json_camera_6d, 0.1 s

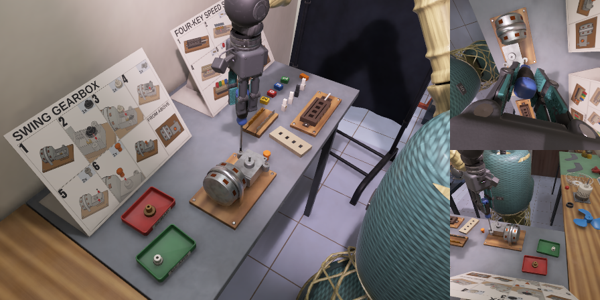R 42 -116 828, 0 70 71, -42 -65 64, 31. Camera 761, 0 -70 -72
{"arm": {"position": [0.042, -0.116, 0.828], "rotation": [-0.908, 0.299, -0.293, -0.418, -0.647, 0.638], "gripper": 0.031}}

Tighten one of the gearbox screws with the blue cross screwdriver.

{"arm": {"position": [0.042, -0.114, 0.829], "rotation": [-0.997, -0.048, 0.057, 0.074, -0.715, 0.695], "gripper": 0.000}}
